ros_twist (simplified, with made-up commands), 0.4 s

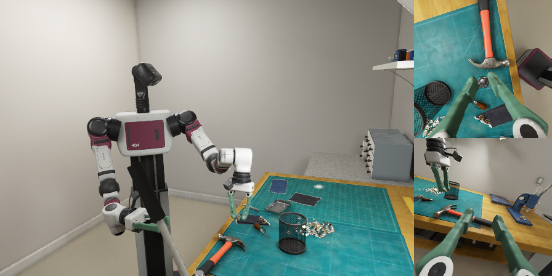R 588 25 124, 61 79 0, 79 -61 0, 38. L 580 303 110, 18 -14 -97, -61 -79 1, 21. Camera 1490 -12 600, -95 22 -21, 23 97 -4

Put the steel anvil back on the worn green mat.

right_twist: {linear: {x: 0.000, y: 0.000, z: 0.000}, angular: {x: 0.00, y: 0.00, z: 0.00}}
right_gripper: {position: 0.038}
left_twist: {linear: {x: -0.092, y: 0.207, z: -0.042}, angular: {x: 0.00, y: 0.00, z: 0.00}}
left_gripper: {position: 0.000}
